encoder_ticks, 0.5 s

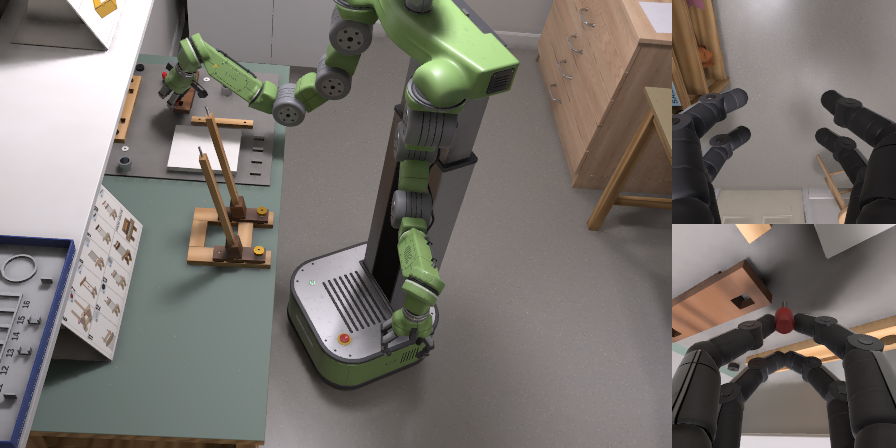R joints 31 10 21 95 121 128 63, 491 -508 98, 21 -39 -90, 82 56 -5, 10, tips 18 -12 147, 18 14 146, -18 6 146, -18 -5 146. L joints 62 -30 70 73 120 147 30, 241 503 44, 0 0 -100, -88 47 0, 59, tips 19 38 146, 18 -38 146, -18 -38 146, -18 38 146. Torso joints 680. Base. Camera 945 1208 1579, -36 -55 -76, -89 44 10
2401,2163,2284,3128,3425,3507,2760,10,18,-12,147,18,14,146,-18,6,146,-18,-5,146,2758,1701,2842,2878,3417,3724,2391,59,19,38,146,18,-38,146,-18,-38,146,-18,38,146,680,0,0,2048

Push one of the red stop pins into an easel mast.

2107,1983,2298,3302,3234,3481,2912,0,18,-1,142,18,-2,140,-18,-8,139,-18,9,139,2758,1702,2842,2877,3418,3724,2390,60,19,38,146,18,-39,147,-18,-39,147,-18,38,146,680,0,0,2048
